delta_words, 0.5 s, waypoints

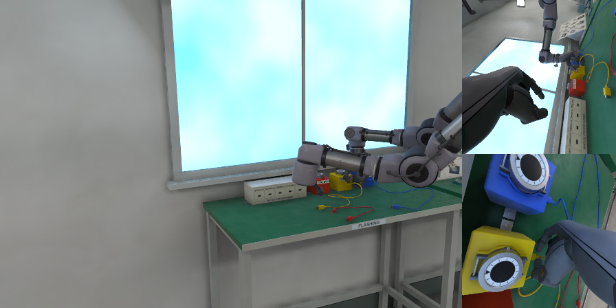R 498 523 1710, -63 75 -20, 78 59 -21, 5, tips 16 32 108, 22 61 110, 5 43 74, -11 40 66, -27 37 59. L 254 372 1424, -21 49 85, -67 56 -49, 9, tips 15 -30 125, 22 -64 125, 5 -44 74, -11 -40 66, -27 -38 59. Base. Camera 555, -1 21 98, 100 4 0

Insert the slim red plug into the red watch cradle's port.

R right 10 up 11 away 1 ccw 1 close 1t500500501i500500500m500500500r500500500l499500500 L right 0 close 1t500501500i500500500m500500500r500500500l500500500 B500500500
